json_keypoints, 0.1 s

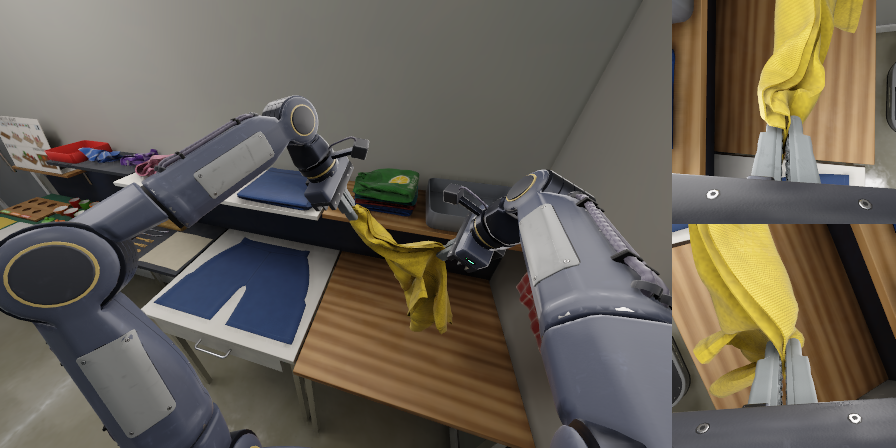R 488 -79 1276, 43 32 -84, 89 -31 34, 3. L 482 123 1341, 30 -41 -86, -93 6 -35, 3. Base. Head 17 36. Camera 56 27 1624, 78 24 -58, 30 -95 0
{"right": {"points": [435.8, -118.0, 1376.9, 477.4, -76.0, 1271.9, 498.0, -83.0, 1279.8]}, "left": {"points": [446.0, 171.8, 1444.5, 471.4, 123.6, 1337.0, 492.8, 122.3, 1345.1]}, "base": [0.0, 0.0, 0.000], "head": [0.302, 0.620]}

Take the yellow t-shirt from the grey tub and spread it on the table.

{"right": {"points": [433.8, -133.1, 1389.6, 472.5, -99.5, 1280.4, 493.5, -104.5, 1288.8]}, "left": {"points": [439.0, 157.2, 1433.5, 468.1, 120.5, 1322.3, 490.8, 120.2, 1331.0]}}
